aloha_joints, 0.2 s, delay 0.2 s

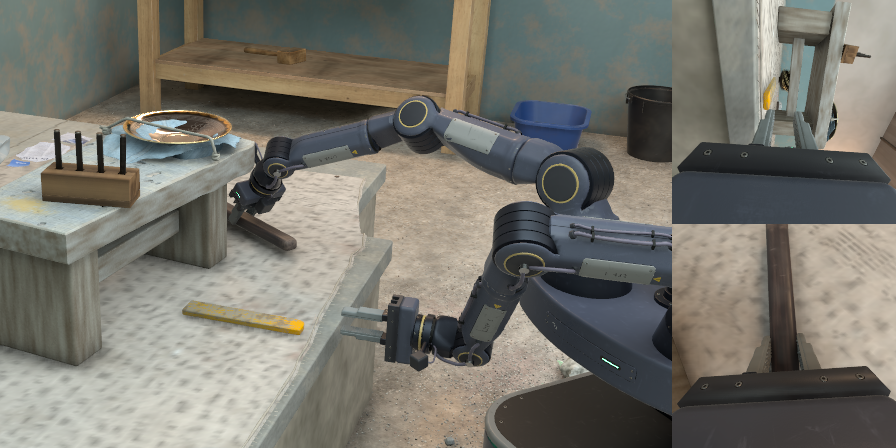R joints 66 67 33 33 106 -40 50, 417 -860 31, 13 -60 -79, -98 -21 0, 33. L joints -34 99 15 83 -6 -77 60, 451 -305 42, 73 -68 0, 0 0 100, 26. Torso joints 142. Camera 1256 1070 878, -45 -81 -38, -88 47 4
[-0.591, 1.731, 0.258, 1.443, -0.101, -1.340, 1.045, 0.24, 1.158, 1.169, 0.569, 0.578, 1.855, -0.704, 0.868, 0.30, 0.142]

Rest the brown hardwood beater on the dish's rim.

[-0.591, 1.731, 0.258, 1.443, -0.101, -1.340, 1.045, 0.24, 1.265, 0.920, 0.604, 0.871, 1.876, -0.701, 0.890, 0.00, 0.142]
